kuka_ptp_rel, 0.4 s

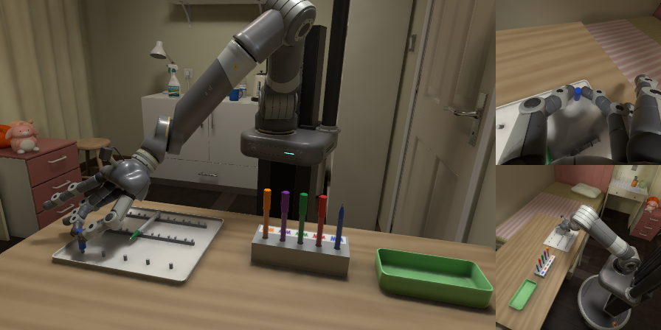R joints -30 49 -50 118 141 41 -48, 741 -143 55, 80 -19 -58, -19 -98 5, 8, tips 0 -17 175, 30 106 171, 0 14 177, -30 103 173. Torso joints 628. Camera 1128 422 406, -85 -42 -32, -45 89 2

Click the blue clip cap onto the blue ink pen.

PTP_REL {A1 0.39, A2 -11.69, A3 -0.41, A4 0.72, A5 -11.45, A6 -6.06, A7 4.12}
GRIP(0.0)
SET_index({index_x 0.0, index_y -1.5, index_z 1.1})
SET_ring({ring_x 0.0, ring_y -2.2, ring_z 0.5})
